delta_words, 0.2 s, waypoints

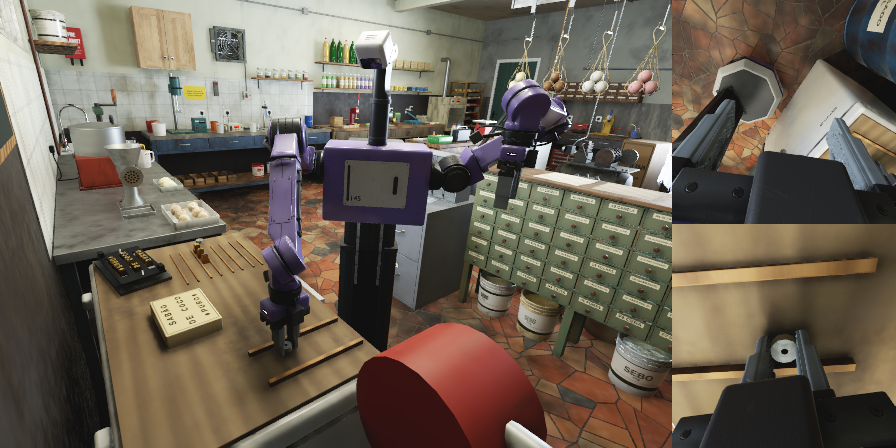R -93 530 636, 0 100 0, -74 0 -67, 25. L 400 224 791, 0 100 0, -57 -1 -82, 94. Base. Camera 562, 1 36 93, 100 -3 0

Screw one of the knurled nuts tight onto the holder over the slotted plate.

R left 4 up 49 away 3 tipaway 0 close 25 L right 0 B500500500
